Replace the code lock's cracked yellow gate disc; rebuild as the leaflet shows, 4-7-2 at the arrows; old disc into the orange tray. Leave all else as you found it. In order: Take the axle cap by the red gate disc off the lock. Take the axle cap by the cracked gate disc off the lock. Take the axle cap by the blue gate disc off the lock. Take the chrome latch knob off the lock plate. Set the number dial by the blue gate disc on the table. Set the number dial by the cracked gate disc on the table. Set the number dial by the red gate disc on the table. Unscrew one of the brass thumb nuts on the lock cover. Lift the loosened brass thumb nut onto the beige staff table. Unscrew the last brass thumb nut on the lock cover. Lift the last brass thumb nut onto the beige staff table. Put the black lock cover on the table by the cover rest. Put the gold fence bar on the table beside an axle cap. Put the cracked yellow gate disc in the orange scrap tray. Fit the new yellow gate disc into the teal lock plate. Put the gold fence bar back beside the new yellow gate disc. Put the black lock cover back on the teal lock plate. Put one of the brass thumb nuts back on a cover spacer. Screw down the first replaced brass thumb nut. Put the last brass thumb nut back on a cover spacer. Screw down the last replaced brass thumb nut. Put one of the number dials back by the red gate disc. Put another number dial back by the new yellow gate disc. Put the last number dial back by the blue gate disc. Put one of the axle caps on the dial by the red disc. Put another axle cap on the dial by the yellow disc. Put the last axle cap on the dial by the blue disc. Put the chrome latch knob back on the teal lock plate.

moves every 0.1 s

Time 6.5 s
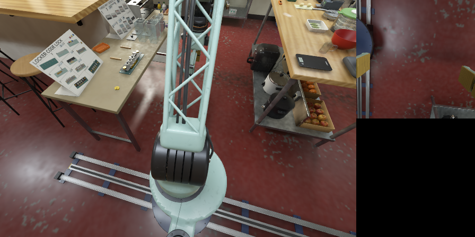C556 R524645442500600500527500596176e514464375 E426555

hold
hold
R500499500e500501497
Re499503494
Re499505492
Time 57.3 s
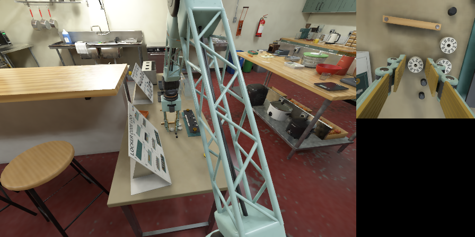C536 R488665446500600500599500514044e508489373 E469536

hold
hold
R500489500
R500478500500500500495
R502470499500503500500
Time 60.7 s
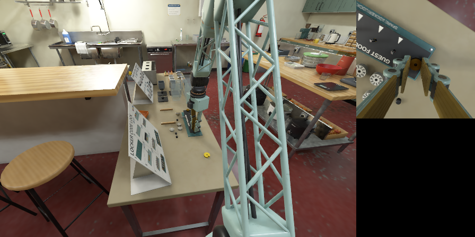C536 R528657437501600500551499414024e532479366 E469536

R500500500500466500500
R500500500500460500500
R500500500500460500500
R500500500500460500500
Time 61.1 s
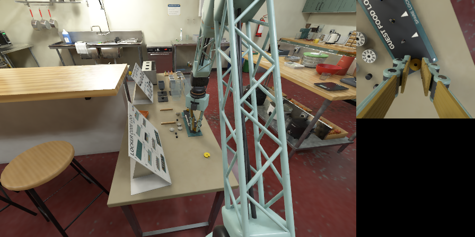C536 R528657437501600500592499461024e531479365 E469536

R500500500500460500500
R500500500500460500500
R500500500500460500500
R500500500500460500500
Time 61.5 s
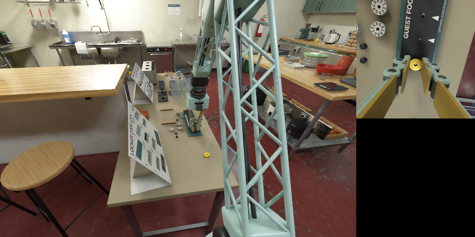C536 R528657437501600500599499515024e532479365 E469536

R500500500500460500500
R500500500500460500500
R500500500500461500500
R500501500500461500500
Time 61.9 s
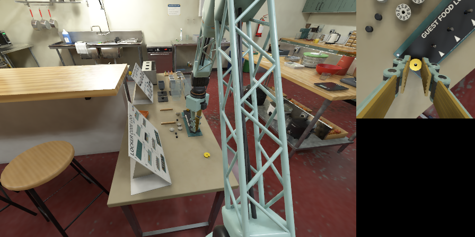C536 R528657437500600501567499574024e532479365 E469536

R500501500500461500500
R500501500500462500500
R500501500500462500500
R500501500500462500500
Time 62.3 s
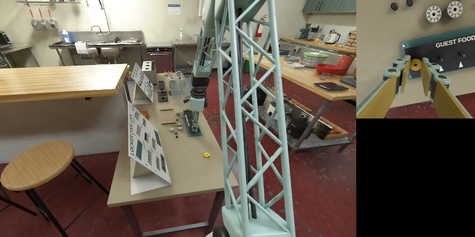C536 R528657437500600501514500599024e532479365 E469536

R500501500500462500500
R500501500500461500500
R500501500500460500500
R500501500500460500500
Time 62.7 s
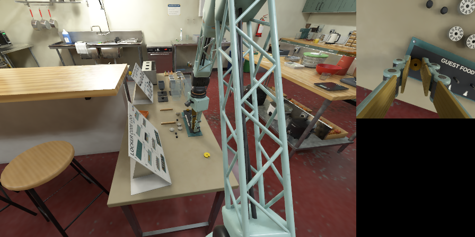C536 R528657437500600500462500592024e532479365 E469536

R500501500500460500500
R500501500500460500500
R500501500500460500500
R500501500500460500500
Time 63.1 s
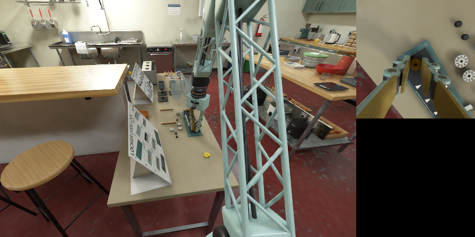C536 R528657437499600500411500546024e532479365 E469536

R500501500500461500513
R500501500500472500500
hold
R500501500500498500500
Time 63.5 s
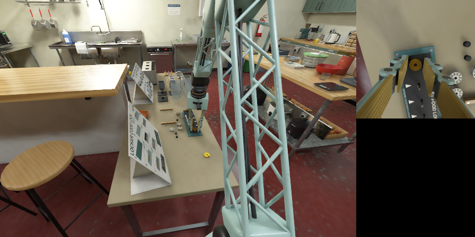C536 R528657437499600500401500515037e532479365 E469536

R500500500500501500500
R500500500500513500500
R500500500500528500500
R500500500500537500500
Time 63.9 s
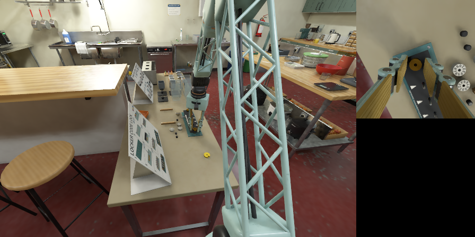C536 R528657437499600500406500535037e532479365 E469536

R500500500500540500500
R500500500500539500500
R500500500500539500500
R500500500500539500500
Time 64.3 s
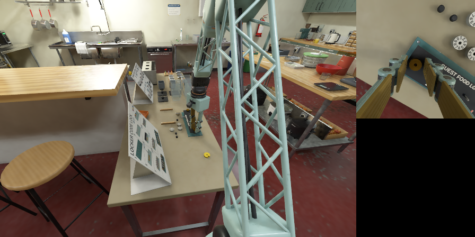C536 R528657437499600500443499582037e532479365 E469536

R500500500500539500500
R500500500500539500500
R500500500500539500500
R500500500500539500500
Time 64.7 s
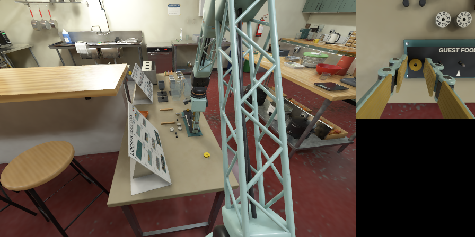C536 R528657437500600501508499600037e532479365 E469536

R500500500500539500500
R500500500500539500500
R500500500500539500500
R500500500500538500500
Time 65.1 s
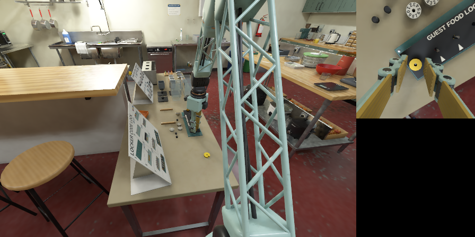C536 R528657437500600501563499578037e532479365 E469536

R500500500500539500500
R500500500500539500500
R499500500500539500500
R499500500500539500500
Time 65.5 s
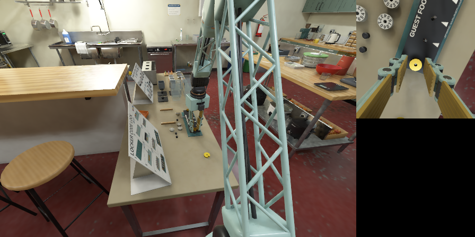C536 R528657437500600501594499535037e532479365 E469536

R500500500500539500500
R501500500500539500500
R500500500500539500500
R500500500500539500500
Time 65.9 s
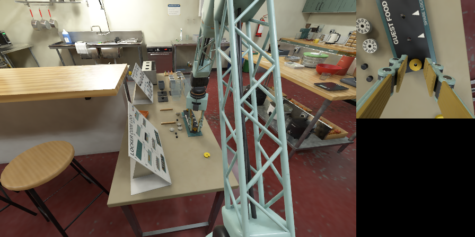C536 R528657437501600500595499468037e531479365 E469536

R500500500500539500500
R500500500500539500500
R500500500500540501500
R500500500500540501500
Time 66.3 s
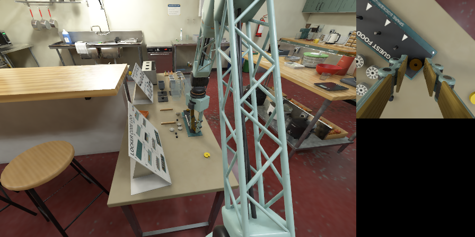C536 R528657437500600500559500419037e531479365 E469536

R500500500500541500500
R500500500500541500500
R500500500500540500500
R500500500500540500500
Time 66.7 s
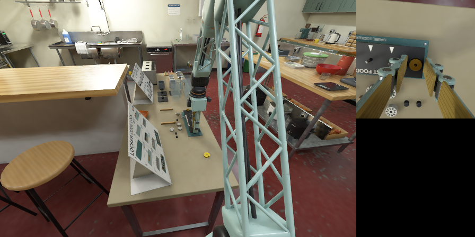C536 R528657437500600500501500400037e532479365 E469536

R499500500500540500500
R500500500500541500500
R500500500500541500500
R500500500500540500500
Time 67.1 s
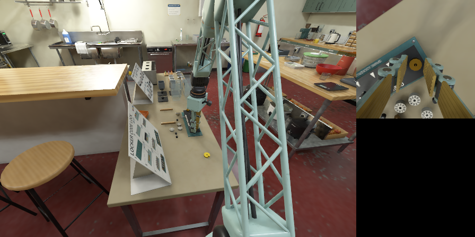C536 R528657437500600499441500419037e532479366 E469536

R500500500500539500500
R500500500500527500500
hold
hold
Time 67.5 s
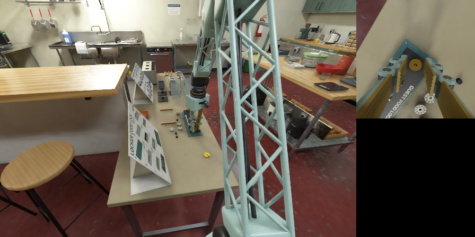C536 R528657437500600499419500441037e532479366 E469536

R500500500500499500463
hold
hold
hold
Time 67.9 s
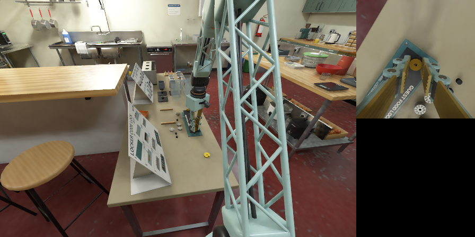C536 R528657437500600499419500441025e532479366 E469536

hold
hold
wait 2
R500500500500483500500
R500500500500465500500
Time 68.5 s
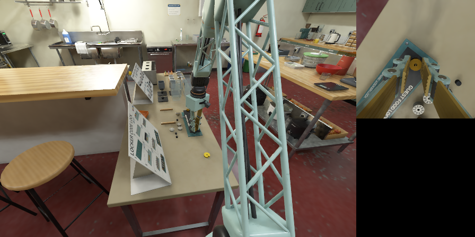C536 R528657437500600499426500433024e532479366 E469536

R500500500500459500500
R500500500500460500500
R500500500500460500500
R500500500500459500500
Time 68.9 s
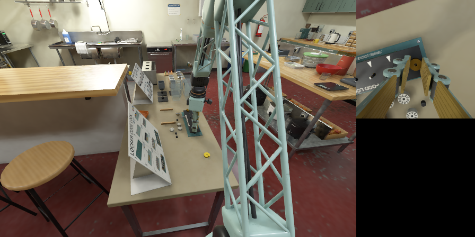C536 R528657437500600500479500402024e532479366 E469536

R500500500500459500500
R500500500500460500500
R500500500500460500500
R500500500500459500500
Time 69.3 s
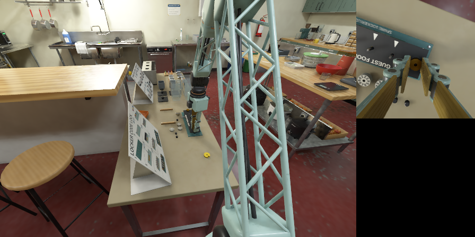C536 R528657437500600500541500409024e532479365 E469536

R500500500500459500500
R500500500500460500500
R500500500500460500500
R500500500500460500500
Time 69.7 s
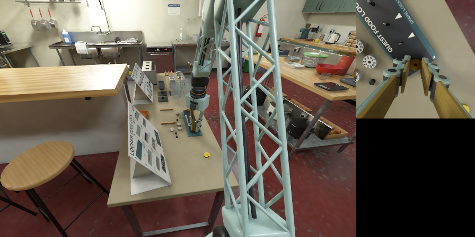C536 R528657437500600500587500450024e532479365 E469536

R500500500500461500500
R500500500500461500500
R500500500500461500500
R500500500500461500500
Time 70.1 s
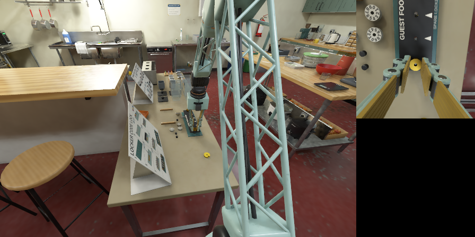C536 R528657437500600500600500508024e532479365 E469536

R500500500500461500500
R500500500500461500500
R500500500500461500500
R500500500500461500500
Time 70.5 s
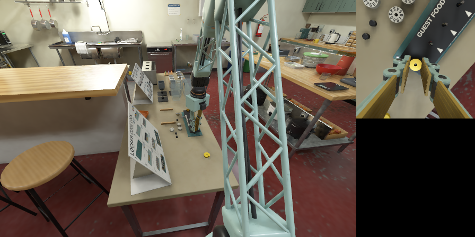C536 R528657437500600500577500564024e532479365 E469536

R500500500500461500500
R500500500500461500500
R500500500500461500500
R500501500500461500500
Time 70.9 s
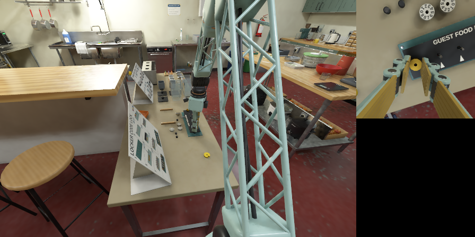C536 R528657437500600500527500596024e532479365 E469536

R500501500500461500500
R500501500500461500500
R500501500501461500500
R500501500501461500500
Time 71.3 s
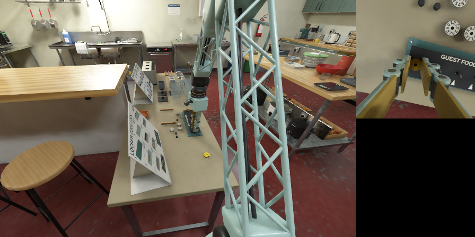C536 R528657437500600500468500595024e532479365 E469536

R500501500500461500500
R500501500500461500500
R500501500500461500500
R500501500500461500500
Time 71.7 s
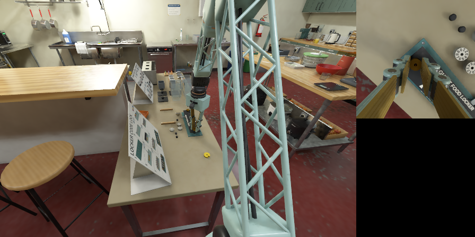C536 R528657437499600500420500560024e532479365 E469536

R500501500500461500500
R500501500500465500513
R500501500500480500500
R500501500500494500500
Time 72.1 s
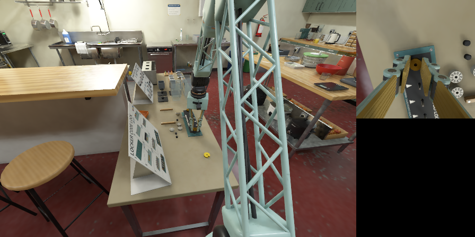C536 R528657437500600500401500517024e532479365 E469536

hold
hold
hold
R500500500500504500500
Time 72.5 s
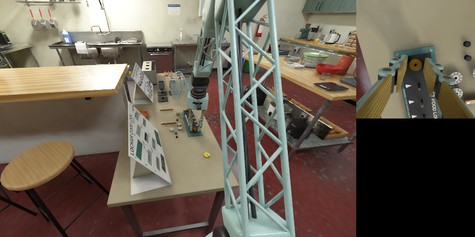C536 R528657437500600500401500515037e532479366 E469536

R500500500500518500500
R500500500500533500500
R500500500500539500500
R500500500500539500500
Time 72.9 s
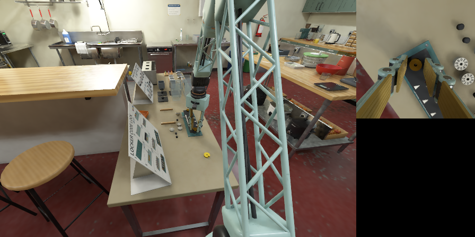C536 R528657437499600500416500554037e532479365 E469536

R500500500500539500500
R500500500500539500500
R500500500500539500500
R500500500500539500500
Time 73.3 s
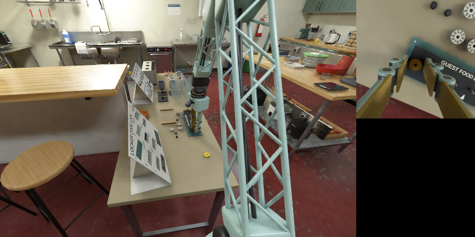C536 R528657437499600500462500592037e532479365 E469536

R500500500500539500500
R500500500500539500500
R500500500500539500500
R500500500500539500500
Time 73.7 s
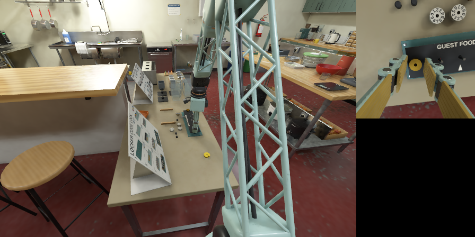C536 R528657437500600501521500598037e532479365 E469536

R500500500500539500500
R500500500500539500500
R499500500500539500500
R499500500500539500500
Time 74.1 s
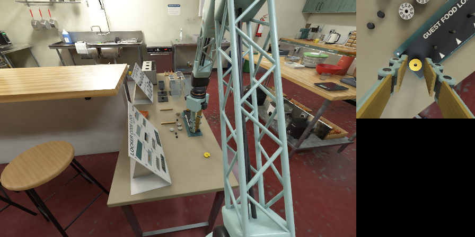C536 R528657437500600501573500568037e532479365 E469536

R500500500500539500500
R500500500500538500500
R500500500500538500500
R500500500500539500500
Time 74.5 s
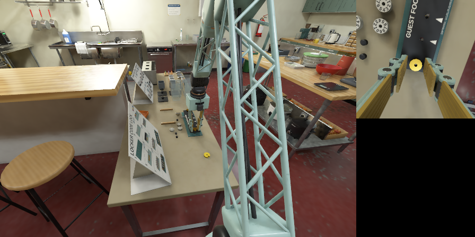C536 R528657437501600501599499515037e532479365 E469536

R500500500500539500500
R500500500500539500500
R500500500500539500500
R500500500500539500500
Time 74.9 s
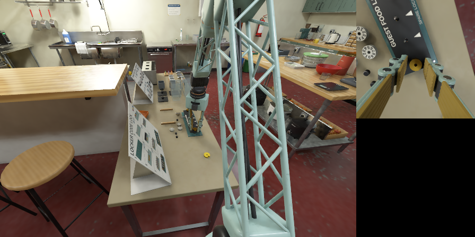C536 R528657437501600500590499456037e531479365 E469536

R500500500500540500500
R500500500500541500500
R500500500500540501500
R500500500500540501500
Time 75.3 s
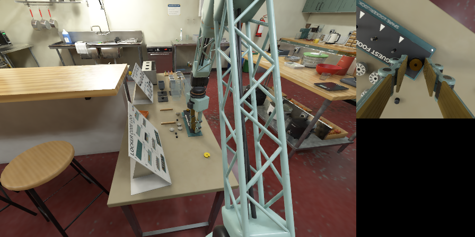C536 R528657437501600500547500412037e532479365 E469536

R500500500500541500500
R500500500500541500500
R500500500500540500500
R500500500500540500500
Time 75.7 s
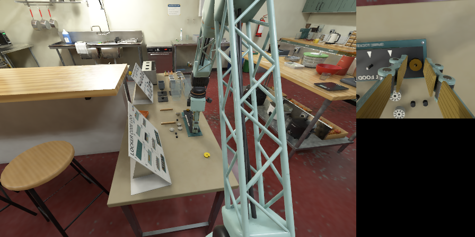C536 R528657437500600500486500401037e532479366 E469536

R500500500500541500500
R500500500500541500500
R500500500500540500500
R500500500500535500500
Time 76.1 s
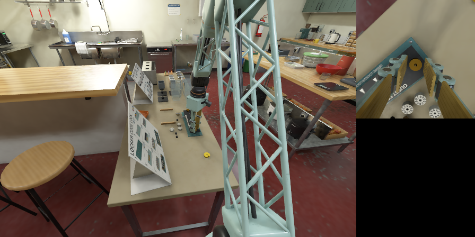C536 R528657437500600499431500428037e532479366 E469536

R500500500500520500500
hold
hold
R500500500500499500463
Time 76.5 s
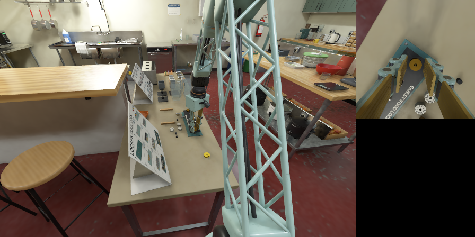C536 R528657437500600499419500441037e532479366 E469536

hold
hold
hold
hold
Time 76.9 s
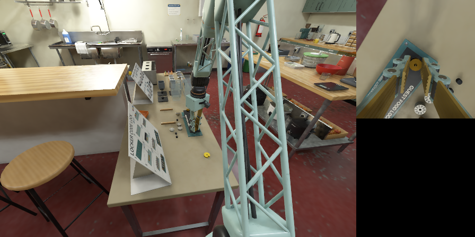C536 R528657437500600499419500441024e532479366 E469536

hold
hold
hold
R500500500500483500500
R500500500500465500500
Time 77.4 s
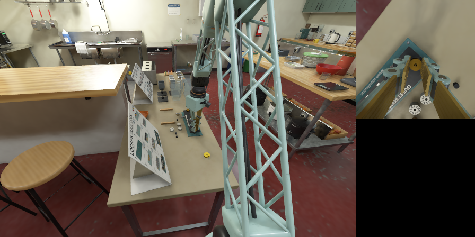C536 R528657437500600499431500427024e532479366 E469536

R500500500500459500500
R500500500500460500500
R500500500500460500500
R500500500500459500500
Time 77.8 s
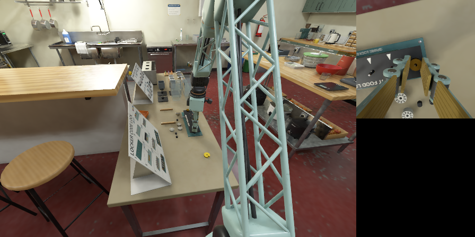C536 R528657437500600500487500401024e532479366 E469536

R500500500500459500500
R500500500500460500500
R500500500500460500500
R500500500500459500500
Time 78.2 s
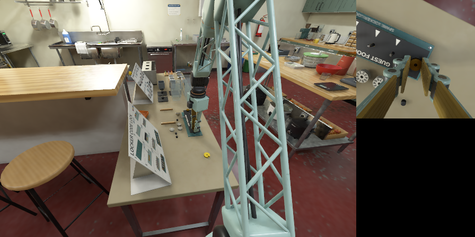C536 R528657437500600500548500412024e532479365 E469536

R500500500500459500500
R500500500500459500500
R500500500500460500500
R500500500500461500500
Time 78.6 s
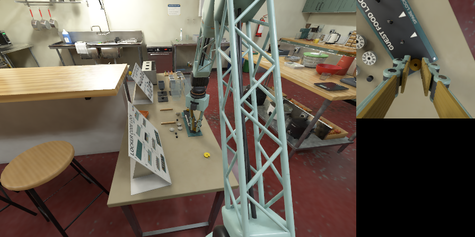C536 R528657437500600500590500457024e532479365 E469536

R500500500500461500500
R500500500500461500500
R500500500500461500500
R500500500500461500500
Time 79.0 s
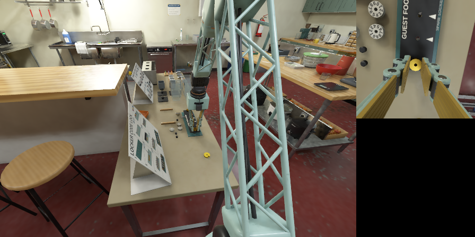C536 R528657437500600500599500516024e532479365 E469536

R500500500500461500500
R500500500500461500500
R500500500500461500500
R500500500500461500500
